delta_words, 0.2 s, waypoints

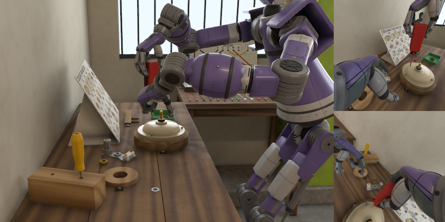R -59 224 1218, 3 100 -7, -88 0 -47, 36, tips 17 13 125, 24 63 126, 5 65 124, -10 43 55. L -25 321 1049, 21 87 45, 91 -1 -41, 48, tips 15 -4 124, 15 -89 125, 6 -43 74, -10 -40 66. Base. Camera 509, 0 29 96, 100 -1 0

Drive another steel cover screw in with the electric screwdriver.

R right 2 down 23 near 28 cw 1 close 15t502544486i496478491m500482492r500500500 L right 0 tipaway 0t500499500i500501500m500500500r500500500 B500500500
